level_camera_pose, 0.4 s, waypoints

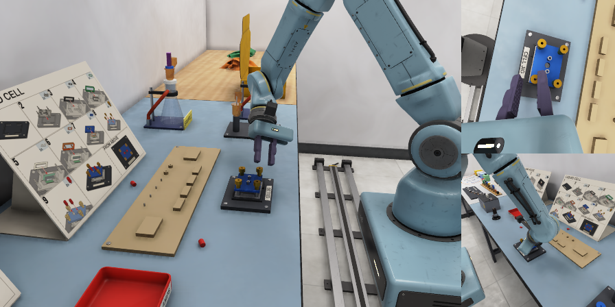R 72 375 836, -9 72 -69, -93 -30 -20, 25. Base. Camera 459, 0 40 92, 100 -1 0
R518594459491572431407470480025 B500500500

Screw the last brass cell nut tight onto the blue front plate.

R518593458507588454435469430025
